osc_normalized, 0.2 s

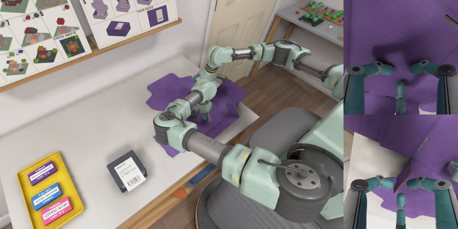R 611 -106 855, 20 1 -98, -7 100 0, 28, tips 0 -23 133, 19 11 132, -18 11 133. L 499 -1 802, 10 -14 -98, 51 86 -8, 38, tips 0 27 130, 21 -13 129, -25 -15 132. Base. Camera 115 497 1624, 46 -37 -80, -60 -80 2

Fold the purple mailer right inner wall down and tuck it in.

[-0.002, -0.005, -0.018, 0.000, 0.000, 0.000, 0.72, 0.000, 0.017, 0.000, -0.015, -0.014, 0.000, 0.014, -0.013, 0.000, 0.000, 0.000, 0.000, 0.000, 0.000, 0.000, 0.40, 0.000, 0.000, 0.000, 0.000, 0.000, 0.000, 0.000, 0.000, 0.000, 0.000, 0.000, 0.000]
